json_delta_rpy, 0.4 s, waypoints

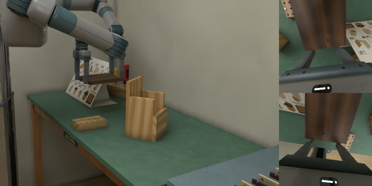R 296 144 211, -2 -1 -100, 44 -90 0, 96. L 497 243 214, 2 2 -100, -45 90 1, 95. Base. Camera 325 -1676 599, 16 96 -25, 99 -15 3

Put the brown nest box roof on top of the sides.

{"right": {"position": {"x": 10.5, "y": -2.2, "z": 92.4}, "rotation": {"roll": 0.6, "pitch": -1.0, "yaw": 0.2}}, "left": {"position": {"x": -5.7, "y": -7.7, "z": 89.5}, "rotation": {"roll": -1.0, "pitch": 1.5, "yaw": 0.2}}, "base": {"forward": 0.0, "left": -0.1, "turn_left": 0.0}}
